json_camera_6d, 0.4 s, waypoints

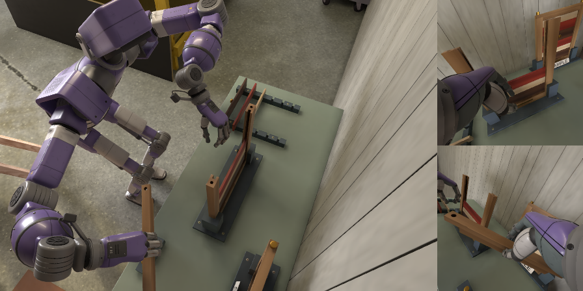R -179 243 781, 24 29 93, 96 -21 -18, 18, tips 16 29 125, 22 62 126, 4 62 125, -13 64 121. L -20 -14 1035, -7 80 60, -88 -34 35, 18, tips 14 -30 125, 21 -63 125, 4 -63 126, -13 -64 122. Base. Camera 1818, 0 -53 -85
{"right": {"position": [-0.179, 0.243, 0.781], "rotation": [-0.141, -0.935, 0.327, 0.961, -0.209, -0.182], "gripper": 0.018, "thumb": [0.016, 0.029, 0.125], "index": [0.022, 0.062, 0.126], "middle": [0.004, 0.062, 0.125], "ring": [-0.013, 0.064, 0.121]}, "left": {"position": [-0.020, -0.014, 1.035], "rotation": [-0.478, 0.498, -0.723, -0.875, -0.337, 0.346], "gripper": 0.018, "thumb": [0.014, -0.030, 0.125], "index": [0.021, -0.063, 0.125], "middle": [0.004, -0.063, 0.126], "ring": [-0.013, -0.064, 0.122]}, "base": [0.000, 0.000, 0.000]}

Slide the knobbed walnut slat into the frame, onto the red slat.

{"right": {"position": [-0.179, 0.243, 0.780], "rotation": [-0.141, -0.934, 0.327, 0.961, -0.208, -0.181], "gripper": 0.003, "thumb": [0.016, 0.042, 0.121], "index": [0.021, 0.055, 0.124], "middle": [0.005, 0.056, 0.123], "ring": [-0.013, 0.064, 0.121]}, "left": {"position": [0.020, -0.124, 1.139], "rotation": [-0.425, 0.551, -0.718, -0.902, -0.329, 0.281], "gripper": 0.019, "thumb": [0.014, -0.030, 0.125], "index": [0.021, -0.064, 0.125], "middle": [0.004, -0.063, 0.126], "ring": [-0.013, -0.065, 0.122]}, "base": [0.000, 0.000, 0.000]}
